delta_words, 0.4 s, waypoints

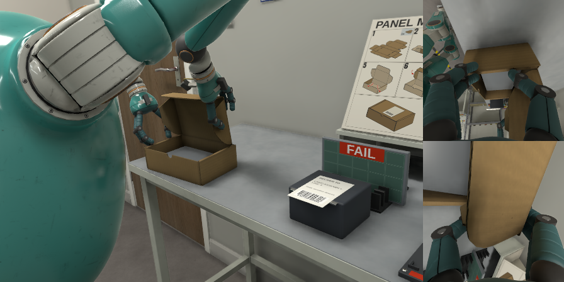R 15 231 938, 28 83 48, 36 -55 75, 51, tips 0 -34 145, 12 34 146, -12 33 147. L -195 307 1044, 35 88 -32, 78 -8 63, 51, tips 0 35 145, 12 -34 146, -12 -33 146. Base. Camera 1192, -3 31 95, 100 9 0

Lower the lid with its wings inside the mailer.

R left 14 down 11 near 13 tipaway 7 tipright 6 open 2t500499500i500500500m500500500 L down 19 near 1 tipleft 1 open 10t500506501i500500500m500494503 B500500500
